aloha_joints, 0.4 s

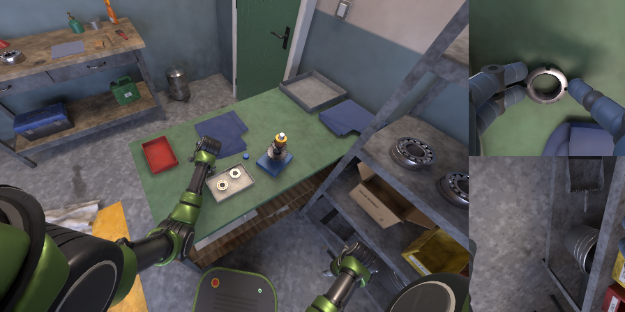R joints 41 -20 105 0 -100 0, 288 -399 722, 32 -27 -91, 68 -60 42, 126, tips 0 -75 146, 12 74 147, -12 74 147. L joints -5 15 86 -29 -73 -132, 607 222 837, 0 0 -100, 76 65 0, 36, tips 0 27 145, 12 -25 146, -12 -26 146. Torso joints 646. Base. Camera 105 11 1642, 58 9 -81, 15 -99 0
[-0.095, 0.253, 1.505, -0.505, -1.267, -2.310, 0.29, 0.000, 0.027, 0.145, 0.012, -0.025, 0.146, -0.012, -0.026, 0.146, 0.715, -0.356, 1.839, 0.007, -1.742, 0.001, 1.00, 0.000, -0.075, 0.146, 0.012, 0.074, 0.147, -0.012, 0.074, 0.147, 0.646, 0.000, 0.000, 0.000]

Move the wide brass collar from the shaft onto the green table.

[-0.120, 0.292, 1.636, -0.497, -1.425, -2.375, 0.49, 0.000, 0.040, 0.145, 0.012, -0.039, 0.146, -0.012, -0.039, 0.146, 0.715, -0.356, 1.838, 0.007, -1.742, 0.001, 1.00, 0.000, -0.075, 0.146, 0.012, 0.074, 0.147, -0.012, 0.074, 0.147, 0.646, 0.000, 0.000, 0.000]
